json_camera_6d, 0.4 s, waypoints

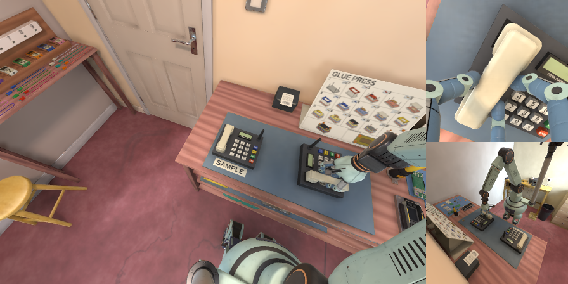R 475 146 627, -1 49 87, 33 -82 47, 38, tips 0 -31 147, 20 14 146, -21 14 145. Base. Camera 1508, 0 -48 -88
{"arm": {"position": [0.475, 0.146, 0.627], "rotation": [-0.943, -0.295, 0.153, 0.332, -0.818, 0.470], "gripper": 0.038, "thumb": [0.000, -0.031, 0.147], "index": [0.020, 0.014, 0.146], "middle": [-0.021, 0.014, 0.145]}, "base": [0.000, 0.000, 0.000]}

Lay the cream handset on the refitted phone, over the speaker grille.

{"arm": {"position": [0.475, 0.147, 0.628], "rotation": [-0.943, -0.293, 0.156, 0.332, -0.820, 0.466], "gripper": 0.023, "thumb": [0.000, -0.020, 0.144], "index": [0.016, 0.005, 0.143], "middle": [-0.018, 0.007, 0.143]}, "base": [0.000, 0.000, 0.000]}
